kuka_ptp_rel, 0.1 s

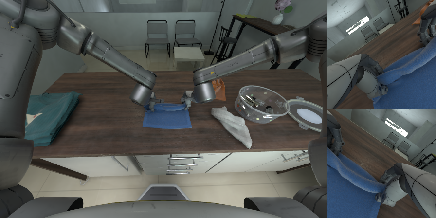R joints 102 52 -115 112 -132 46 -77, 597 -135 875, 2 8 -100, 100 6 2, 27, tips 16 32 134, 25 76 135, 6 76 135, -11 72 132. L joints 109 38 -119 110 -129 49 -61, 589 63 874, 3 -8 -100, -100 0 -3, 30, tips 15 -29 134, 25 -75 135, 6 -75 135, -11 -71 132. Torso joints 684. Base. Head 0 49. Camera 135 -1 1379, 66 0 -75, 0 -100 0

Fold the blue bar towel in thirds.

R: PTP_REL {A1 0.32, A2 0.08, A3 0.02, A4 0.03, A5 0.46, A6 -0.01, A7 -0.27}
R: GRIP(27.2)
L: PTP_REL {A1 0.39, A2 0.26, A3 -0.01, A4 0.16, A5 0.43, A6 -0.11, A7 -0.31}
L: GRIP(29.7)
